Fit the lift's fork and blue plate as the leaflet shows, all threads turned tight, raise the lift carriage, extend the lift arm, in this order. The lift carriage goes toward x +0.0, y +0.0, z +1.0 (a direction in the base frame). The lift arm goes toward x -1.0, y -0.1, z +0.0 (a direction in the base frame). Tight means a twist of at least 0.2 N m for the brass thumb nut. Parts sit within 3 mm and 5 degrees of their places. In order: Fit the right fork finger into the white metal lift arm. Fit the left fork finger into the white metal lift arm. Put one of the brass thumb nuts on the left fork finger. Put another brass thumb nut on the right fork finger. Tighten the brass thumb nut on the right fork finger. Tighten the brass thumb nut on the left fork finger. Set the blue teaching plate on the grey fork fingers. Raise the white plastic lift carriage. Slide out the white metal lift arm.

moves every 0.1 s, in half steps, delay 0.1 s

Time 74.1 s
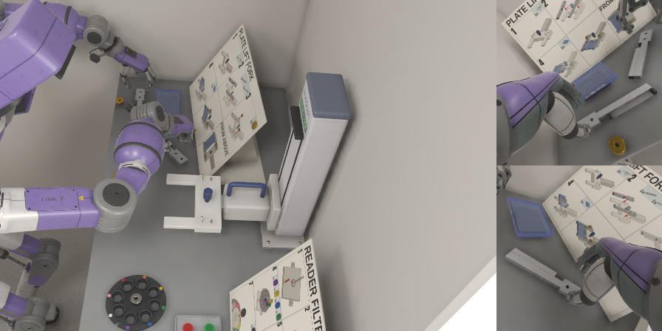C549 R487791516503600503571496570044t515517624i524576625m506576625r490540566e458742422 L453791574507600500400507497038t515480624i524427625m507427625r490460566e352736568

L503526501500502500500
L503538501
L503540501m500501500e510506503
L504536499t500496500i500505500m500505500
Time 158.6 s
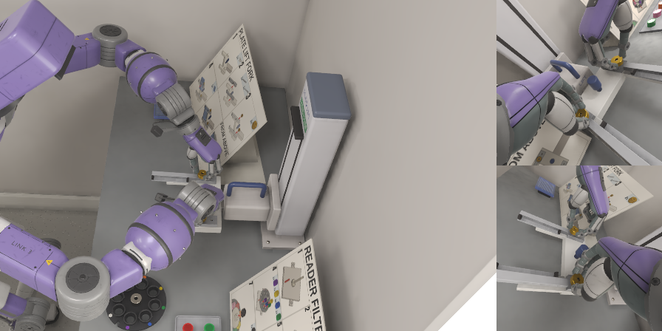C549 R509779446500600499538501593016t513531623i524561624m505563624r489543556e455729366 L507779481501600500412501548016t518469624i522438625m505438624r490457556e438735550

R503500503502526499500t508535484 L503500501500524500500t499466484
R503500503501524497500 L503500501501524502500
R503498503499524498500 L503500501501526502500
R503498503500524500500e499484498 L504500500500526500500
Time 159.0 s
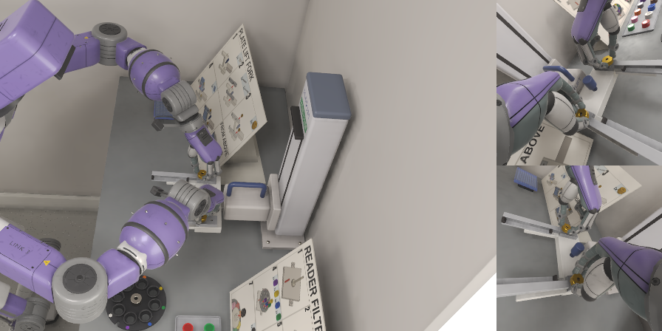C549 R509779446500600500553500585016t513531623i524561624m505562624r489543556e455728364 L507779481500600500421500561016t518469624i522438625m505438624r490457556e437734551

R503498503500526500500 L503500501500526500500t497466483i499516493
R503500503500526500500t509535483i497486495 L503500501500524500500
R503500503499526498500 L502500499500524500500
R503498503501524497500 L502500499498526501500
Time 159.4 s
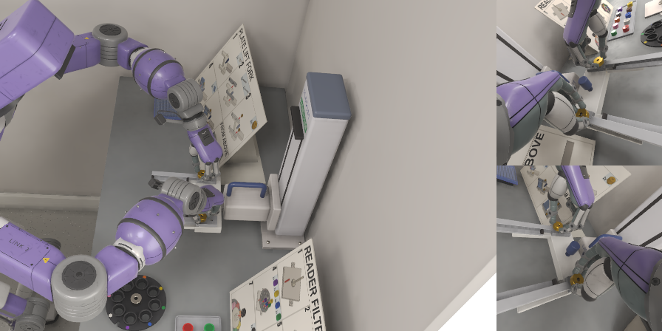C549 R509779446499600500567501575016t514531623i524561624m505562624r489543556e455725364 L507779481500600500433500574015t518469623i524438624m505438624r490457556e438735550

R503498503502526499500 L502500499498526501500
R503498503500520500500 L502500499500520500500t495466484i497515494
L502500499500512500500
R503498503499504498500
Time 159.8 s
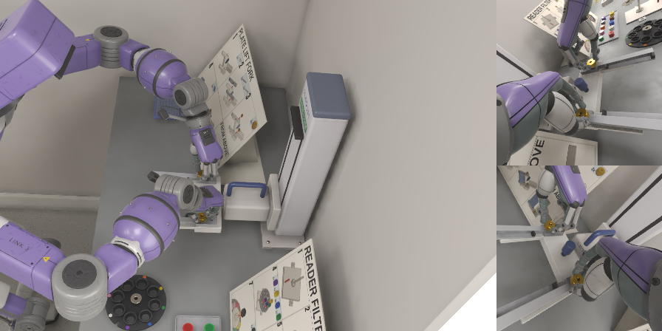C549 R509779446499600500577501564015t513531623i524561624m505563624r489543556e455725364 L507779481501600500444500583015t518468623i524438624m505438624r490457556e439736549

hold
hold
Rt510536483i497486494
R504500500502506499500 L504500499500506500500t494466484i498516494m501513494
R504500500502516499500 L504500499500516500500
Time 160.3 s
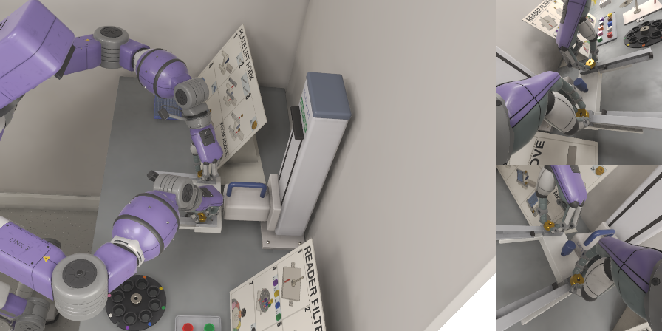C549 R508779446500600499577501564015t513531623i524561624m505563624r489543556e455725364 L507779481500600500445500583016t518468623i523437624m505438624r490457556e439736549

R504498500500524500500 L502500499500524500500
R505498502500526500500 L502500499500526500500
R505498502499520498500t511536482 L502500499501522502500t493466484
R504498500499512498500
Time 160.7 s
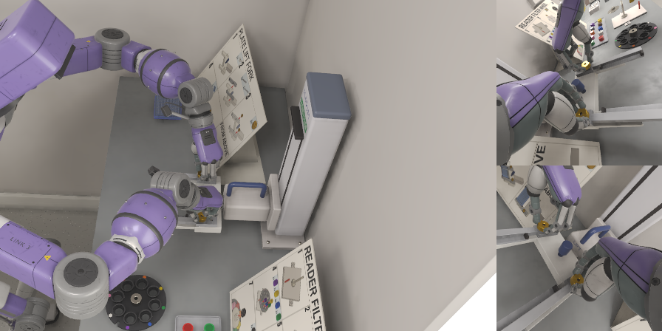C549 R509779446499600500585501553016t513531623i523561624m505562624r489543556e455725365 L507779481501600500456500590016t518469624i524438624m506438624r490457556e440736548

hold
hold
R504498500502512499500e501492504 L502500499500508500500t492466484
R504498500502520499500 L502500499500514500500
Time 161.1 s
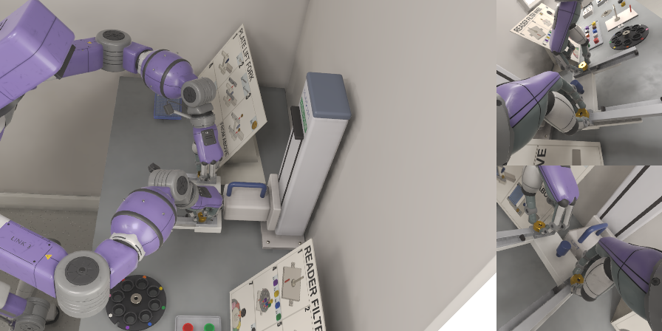C549 R508779446499600499587501549015t514531623i523561624m505563624r489543556e456725366 L507779481500600500460500591016t518469624i524438624m506438624r490457556e440737547

R504500500499526498500 L502500499500516500500
R504500500499524498500 L501500497500516500500
R504498500500518500500
L499500498500506500500t504469486i497517493
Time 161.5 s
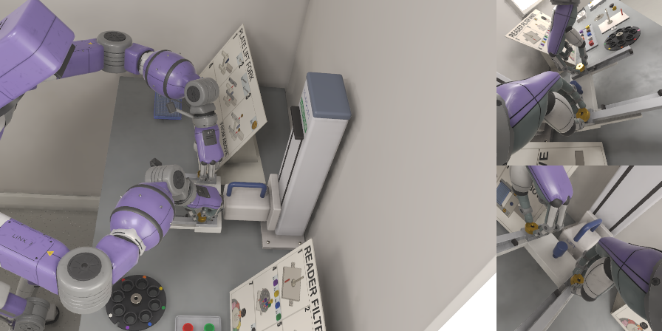C549 R509779446500600500593500537015t514531623i523561624m505563624r489543556e456724368 L508779481501600500468500595014t508467622i524437625m506439624r490457556e441737545

Lt514483493i497518494m499514494
L496500508501502502500t513488495
hold
Lt511486493i497518493m498518492
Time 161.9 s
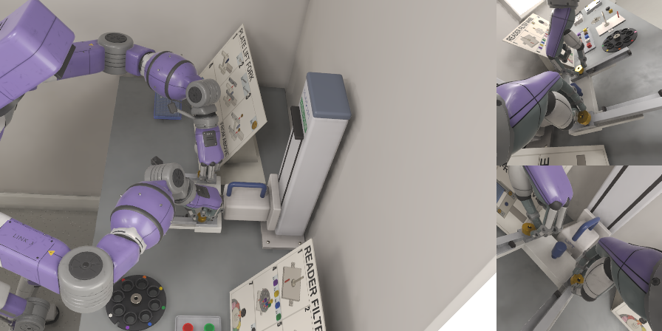C549 R509779446499600500594501534016t514531623i523561624m505563624r489543556e457724368 L508779480501600500470501596000t507445615i523442624m508441624r490457556e442737544

Rt512536483m501485493 L496502508
L496498508t510486493i498519492m496519491
L497492510t509485492i498519492
L497484510m494520490
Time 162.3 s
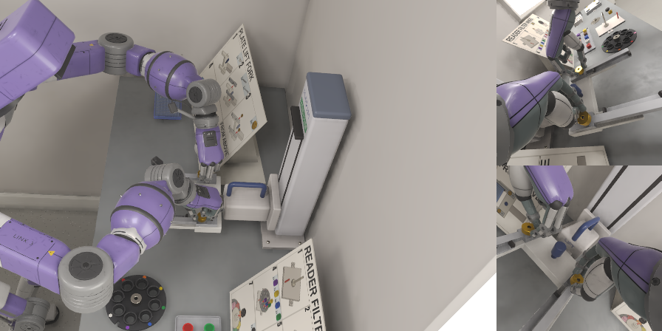C549 R509779446499600500594501534016t515531624i523561624m506563624r489543556e457724368 L508778479501600499471501596000t509445616i522443625m511440625r490457556e442737544

L500478511t509484491i495511495m494521490
L502474510
L499474503t509484491
L500482500t508494497i501495502m497513492r500500502
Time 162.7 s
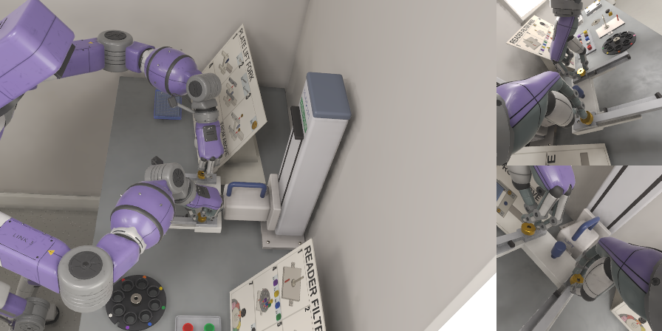C549 R509779446499600499594501534016t515531624i524561624m507563624r489543556e457724368 L507774481500600500471500596000t509445617i521459619m508441626r490457556e442735545

Lt506516505i503483505m499498497r500502506
Lt503531507i503477506m500488499r500503507
Lt503532507i502476505m500487500r500501506
Lt502522504i500483502m499490501r500500505
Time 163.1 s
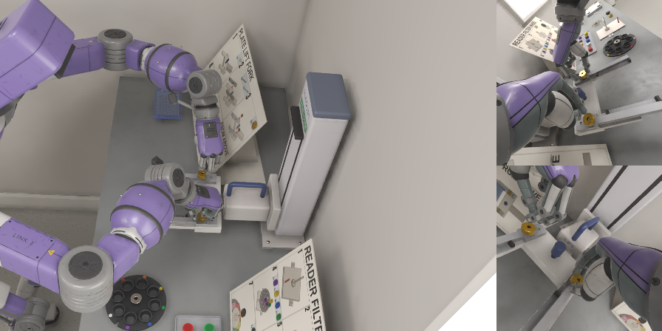C549 R509779446499600499594501534016t516531624i524561624m507563624r489543556e457724368 L507772481500600500471500596000t513456621i523445623m507438624r490459561e442734545

Lr500500503
hold
Lt501501500
hold
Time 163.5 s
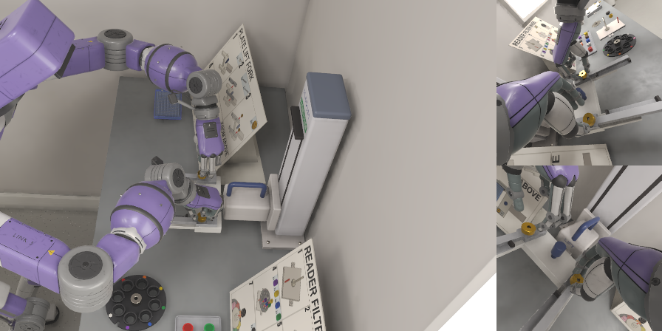C549 R509779446499600499594501534016t516531624i524561624m507563624r489543556e457724368 L507772481500600500471500596035t514478624i523428625m506428625r490460566e442734545

hold
Rt511536482
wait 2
L500502500500484500500e493492511
L500502500500468500500
L500500500500462500500
L502502499500464500500t500499500
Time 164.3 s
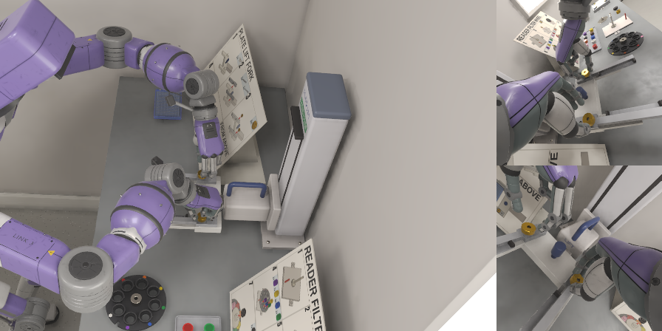C549 R509779446499600499594501534016t516531624i524561624m507563624r489543556e457724368 L507772481500600500461500592036t515478624i523428625m506428625r490460566e441733547

L503514501500476500500i500501500m500501500
L500524500t500497500i500502500m500502500
L498530501t500496499i500501500
L500528500t501487497i500505499m500505498r500500498
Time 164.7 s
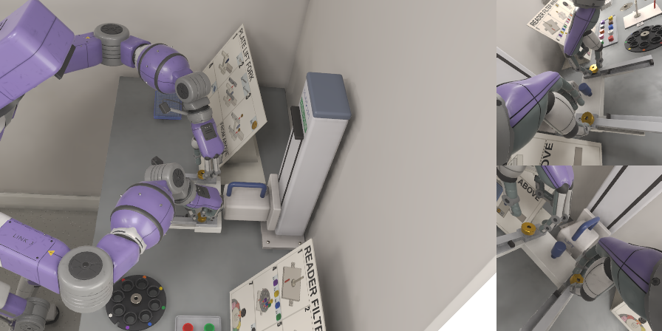C549 R509779446499600499594501534016t516531624i524561624m507563624r489543556e457724368 L507774481500600500445500584034t515477624i523429625m506429625r490460566e439733549

L501522502t500497500i500504500m500504500r500500501
L503514501r500500501
Rt511536482i497486495m498484492 L502508499t500499500i500501500m500501500r500500501
Lt500496499r500500498
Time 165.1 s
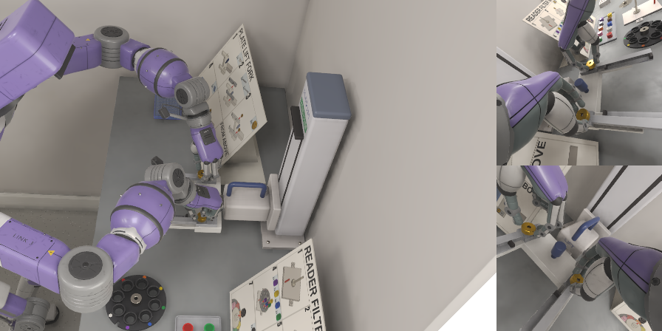C549 R509779446499600499594501534016t516531624i524561624m507563624r489543556e457724368 L507778481500600500445500584024t515472624i523433625m506433625r490460566e439735549

L500500500t500492498i500503499m500503499r500500497
Lt501491498r500500497
Lt501491498i500503499m500503499r500500497
Lt501490498i499503500m500503500r500499498
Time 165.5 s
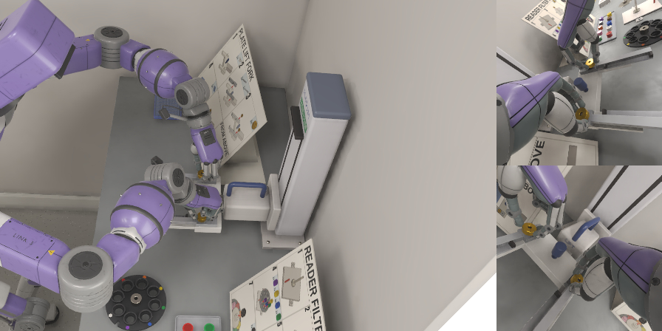C549 R508779446499600500594501534016t518531624i523561624m504563624r489543556e457724368 L507779481500600500445500584020t515470623i523435624m506435624r490460563e439736549

Lt501489497m500504499
Lt501487497i499504500m500504499r500499499
Lt501486496i500506499m500505498
L501500497500502500500t501484495i500506498m500506498r500500499
L501500497500510500500t501483495i499507498m500507498
Rt508536482i498487495m501484492 L501500497500518500500t501482495i499507498m500507498
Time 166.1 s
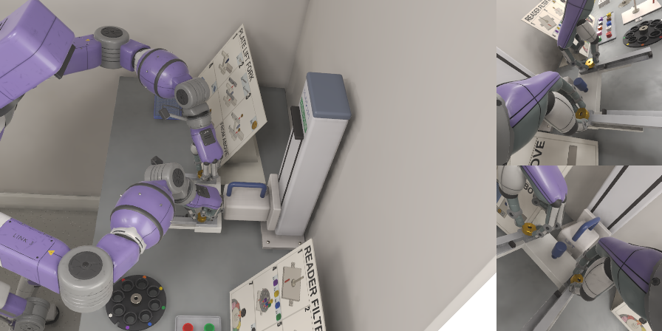C549 R509779446499600500594501534016t518531624i523561624m504563624r489543556e457724368 L507779481500600500446500584018t515470624i524436625m506437624r490459561e439736549

L501500497500524500500t502480494m500508498r500500499
L501500497500526500500t501479493i499508498m500508497
L501500497500526500500t501478492i499509497
L501500497500526500500e512496487
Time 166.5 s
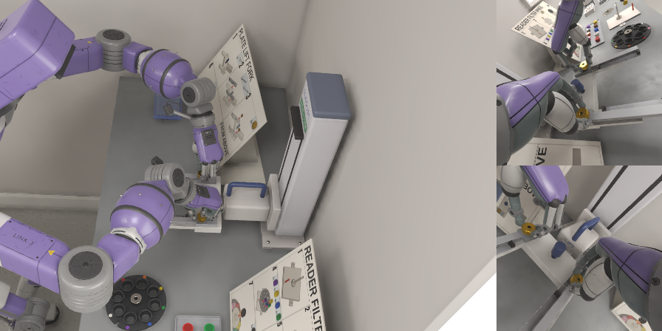C549 R509779446499600499594501534016t518531624i523561624m505563624r489543556e457724368 L508779481500600500460500592018t516469624i523436625m506438624r490459560e440736547

L499500496498526501500t500476491i499512496m499509496r500499499
L499500496498526501500t500475491m499509496
Rt507536483 L499500496500526500500
L499500496500524500500t500473490i498514496m500509496r500500499
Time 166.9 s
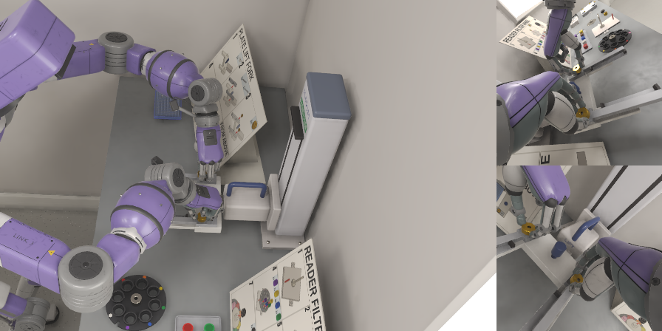C549 R509779446499600499594501534016t518531624i523561624m505563624r489543556e457724368 L508779481501600500477500597016t517468624i524436625m505439624r490458559e442736544

L499500496501516502500t499472489m500509496
L497500497t498472488i498516495m500509496
Lt498471487
L497500497500502500500t498470487i498517494m500510495r500500499
